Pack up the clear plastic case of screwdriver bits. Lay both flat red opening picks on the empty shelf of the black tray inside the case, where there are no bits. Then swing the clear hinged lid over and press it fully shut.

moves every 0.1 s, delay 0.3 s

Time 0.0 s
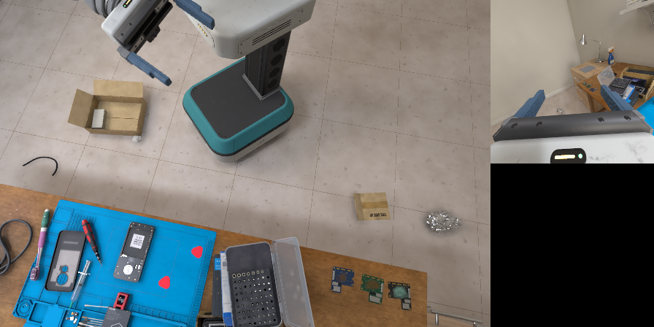C573 R474595330581515444442517421110e454507402

hold
R499503495501500501500
R496508488502501502500
R492515476503502504500
R489522465504503506500
R487527458505504507500
R486529455505505507500
R485530454505506507500
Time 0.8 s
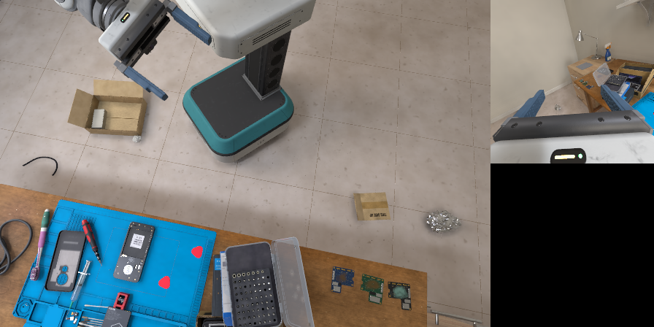C573 R472600323579520443440517422110e452508398

R485530454505506508460
R484530454504506508460
R484530454504507508460
R485530454504508508460
R485530453504508507465
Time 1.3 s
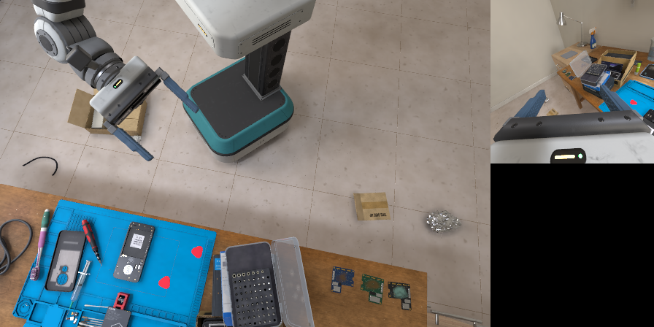C573 R464615299571535439431516429102e448517383

R485530454503508507500
R484530454503508507500
R484530454502509507500
R485530454502509507500
R485532455502509506500
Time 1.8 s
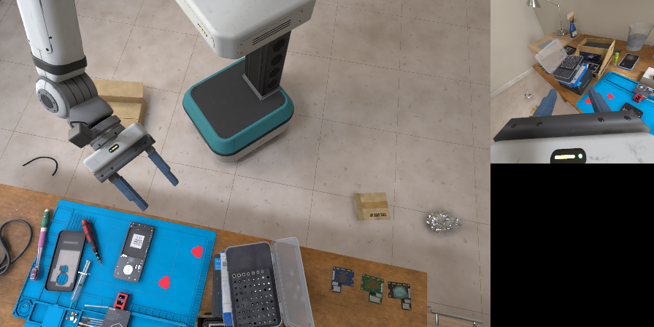C573 R456631275558547433421511440057e446529368

R486533456502509506500
R488536458502510506500
R490539461503510505500
R492542466503509505500
R494543470502508504500
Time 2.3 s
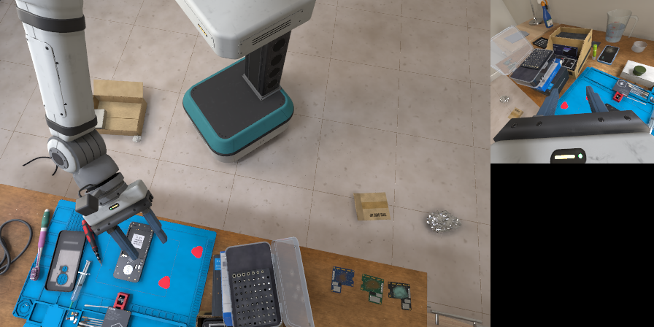C573 R448648251542555428412504453054e446545354

R498540477502506503500
R500536484
R501528490
R501520494
R501510497
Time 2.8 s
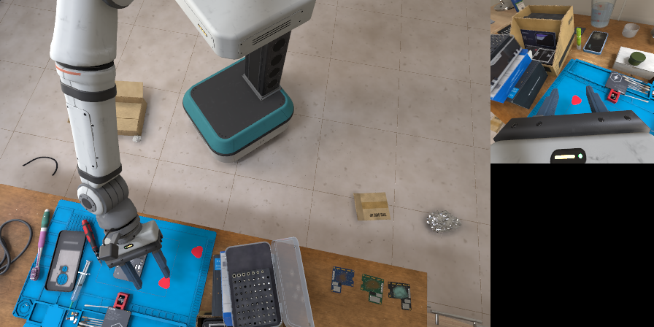C573 R445669236528561426407501464054e448566343

hold
hold
hold
hold
R500508500500500500483
R499517499
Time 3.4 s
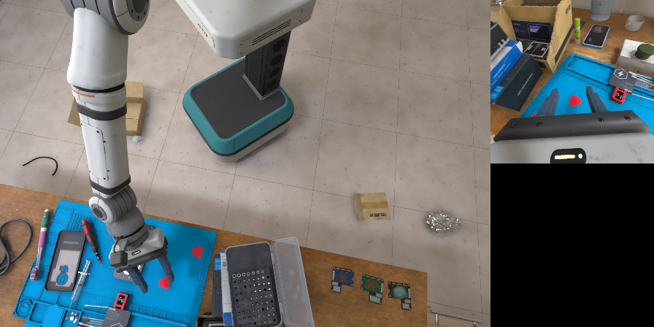C573 R446677233528561426406500465054e448575340

R499525498
R498524498
R499520499
R500513500
R500508500
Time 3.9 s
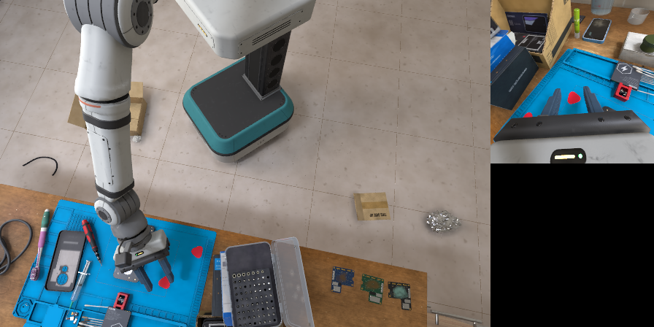C573 R446684233528561426406500465039e448581339

R500506500
hold
hold
hold
R501503501501501500497
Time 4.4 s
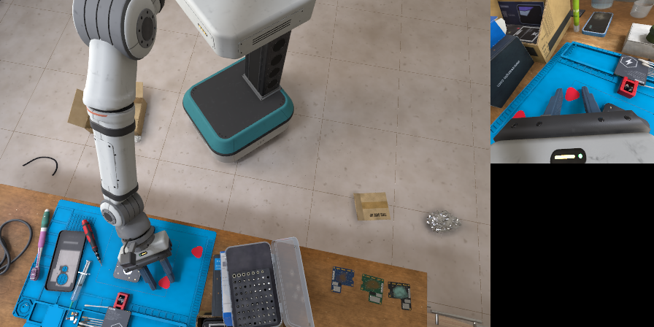C573 R445689232528561426406500465037e448587338

hold
hold
R500503501501500500497
hold
R500503501501500500497
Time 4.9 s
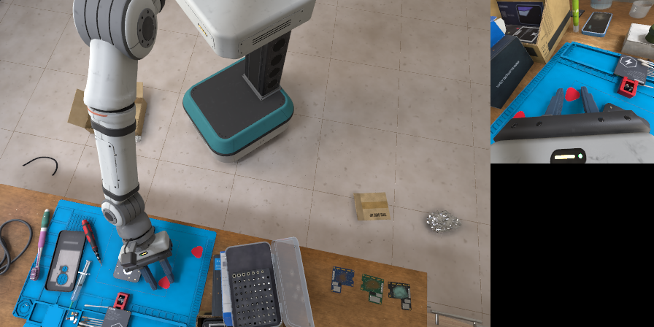C573 R445689232527561425406500465034e448587338

hold
hold
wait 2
R502494502
R505483503
R511466503500501500500
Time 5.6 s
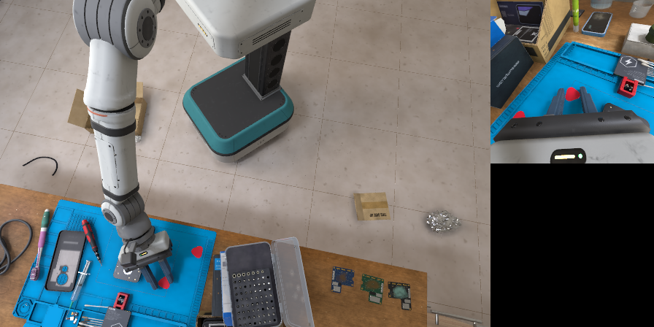C573 R445689232527561426406500465030e448587338

R516456505501502500500
R523452507501503500500
R529453510501503500500
R534457512501502501500
R538462513501502501500
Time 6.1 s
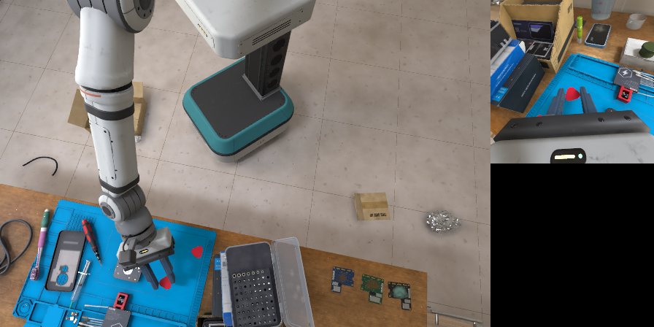C573 R450675234526562426405500467030e451574339

R543468514501502500500
R546474516501503500500
R548481517501503500500
R548488516501502500500
R543496514501502500500
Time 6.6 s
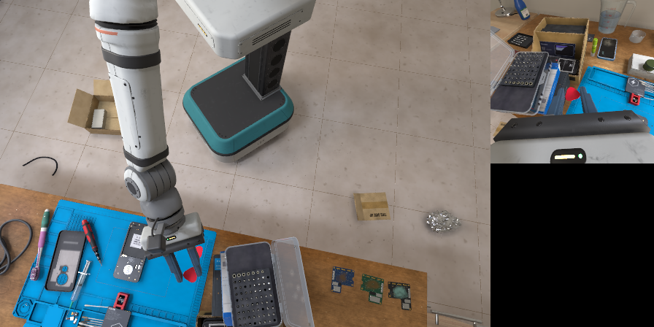C573 R470654241522563425404500472030e464551346

R535503512
R523507508
R514508505500500500500
R506505502
hold
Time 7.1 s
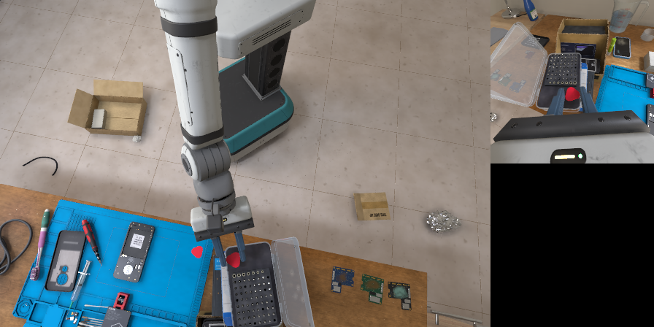C573 R492651248519564425403500476030e478542351

R500500500
hold
hold
R500503500
R500506500
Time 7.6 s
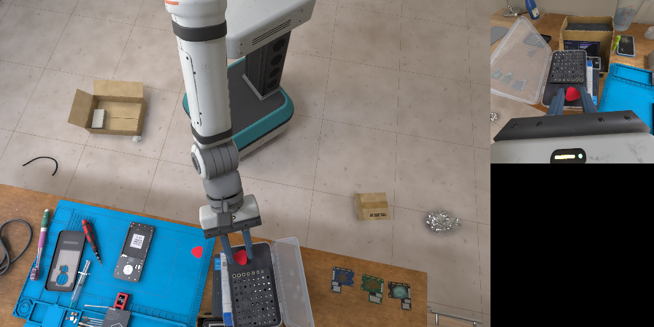C573 R494653249519564425403500476030e481543350

R500507500
R500505500500500500504
R500503500
hold
hold
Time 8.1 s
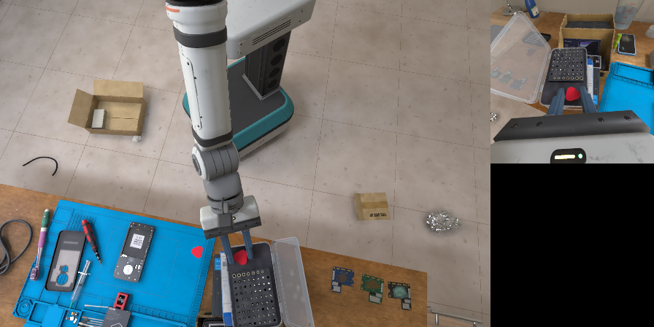C573 R494655249519564425403500476030e481544349

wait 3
R497492501500499500500
R491483501500497500500
R477480502500494500500
R465486504500492500503
R458504505500490500500
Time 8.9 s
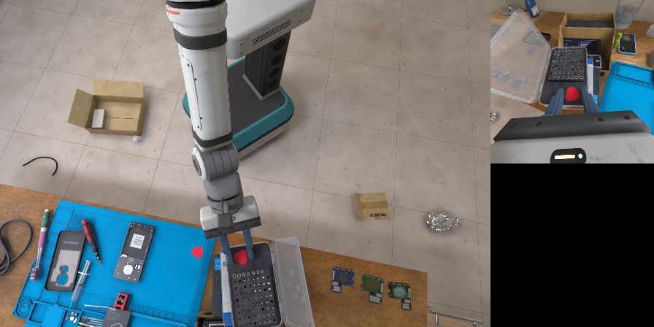C573 R494655249519564425403500475034e480544349

R459522505500489500500
R464537503501489500500
R471544502500489500500
R479548502500489500500
R485548501500489500500
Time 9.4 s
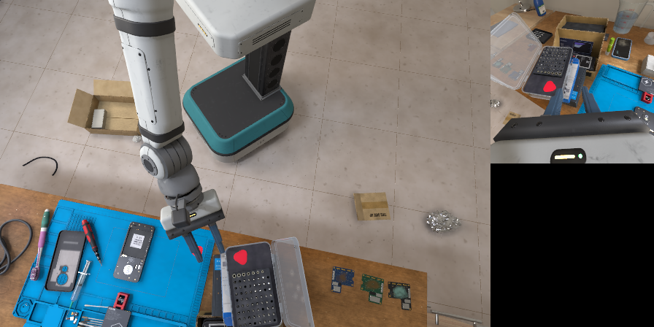C573 R477653251530564429408500461037e466544350

R491542500500491500500
R495535500500493500500
R499525500500495500500
R500516500
R499507500
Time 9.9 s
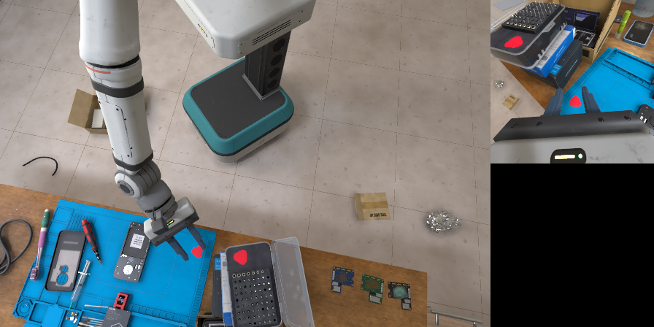C573 R466677251543564436417500444037e454564342

R500502501
R500500500
hold
R500500500
R500504500
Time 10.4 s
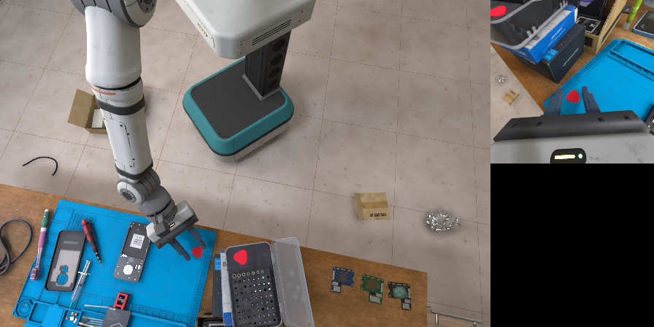C573 R466685251546564438420500440037e452572340

R501509500
R501510500500501500500
R501508500
R500505500
R500505500
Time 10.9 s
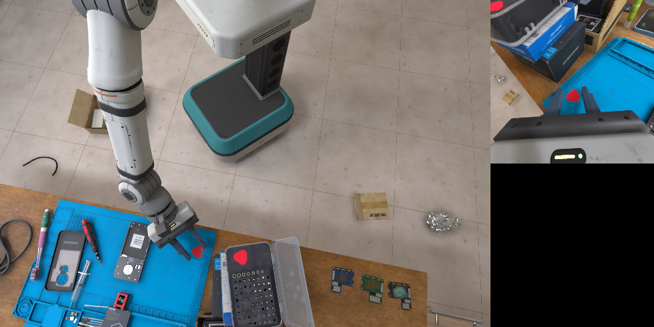C573 R466687251546564438420500441037e452573339

hold
R500503501
hold
hold
hold
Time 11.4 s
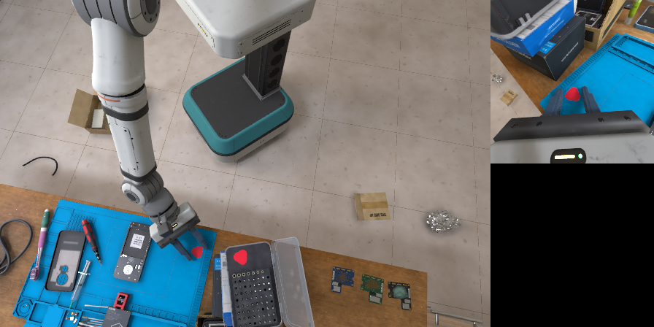C573 R466689251545564438419500441037e453575338

R501503502501500500497
hold
R500503501
R500503500500500500497
hold
R501503501501500500497
hold
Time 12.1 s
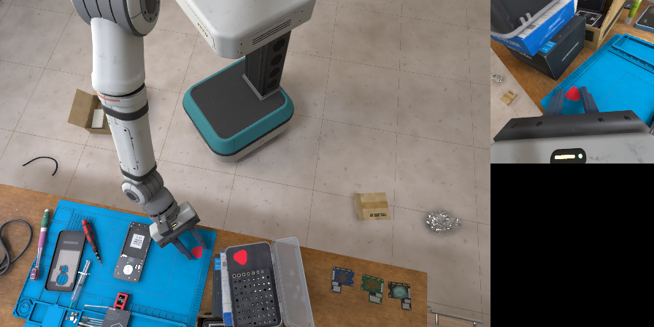C573 R466689251545564438419500441032e452575339

hold
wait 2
R500494502501501500500
R500483502501502500500
R501466501500504500500
R504456502500506500500
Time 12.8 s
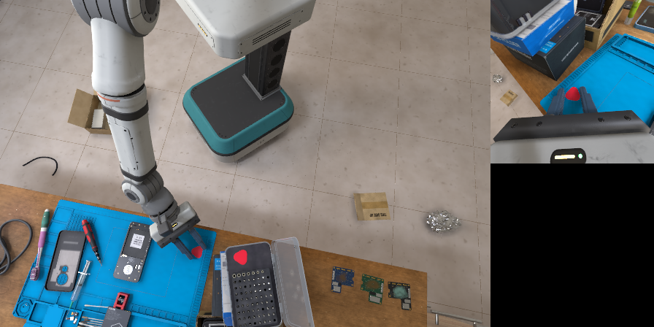C573 R466689251545564437419500441030e452575339

R509449502500508500500
R515449501500508500500
R521451500500508500500
R528455499500508500500
R536462498500508500500
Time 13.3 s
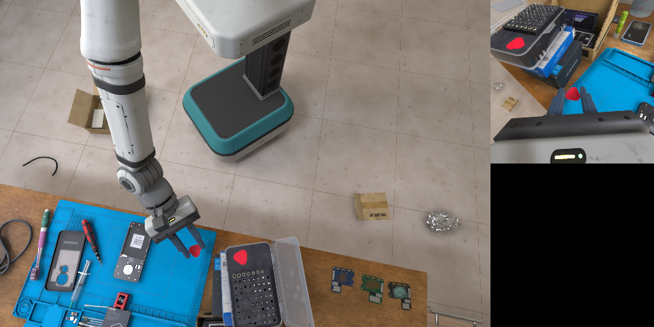C573 R467672252539564434414500449030e456559343

R542470497500508500500
R546482496500508500500
R546493496500507500500
R539505497500506500500
R529513498500505500500
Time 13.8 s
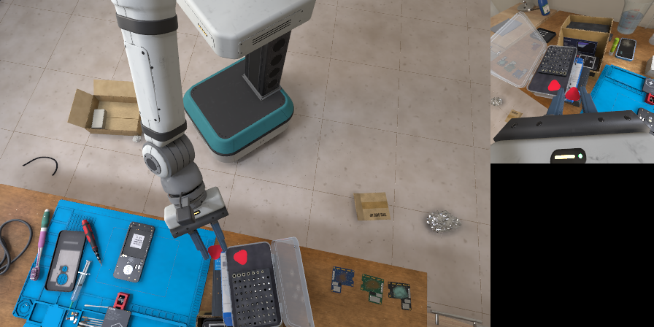C573 R484650251529564429407500462030e471541352

R518514499500504500500
R510512499
hold
R500502500
hold
